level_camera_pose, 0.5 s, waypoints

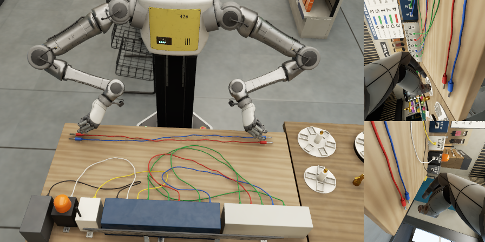R -415 1172 949, -82 56 -4, 5 0 -100, 11, tips 15 31 134, 17 71 135, 7 47 80, -11 43 71. L 389 1176 927, 78 57 -26, 31 1 95, 11, tips 15 -31 134, 17 -70 136, 7 -47 80, -11 -43 71. Base. Camera 1246, 2 76 65, 100 -3 0
R396793487418556496505500400011t500500500i500500500m500500500r500500500 L597794482578557474531501595011t500500500i500500500m500500500r500500500 B500500500

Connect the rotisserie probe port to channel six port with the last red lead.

R394800489418556504495500400012 L597800483583556498503500600010t501499499m500500499 B501500500
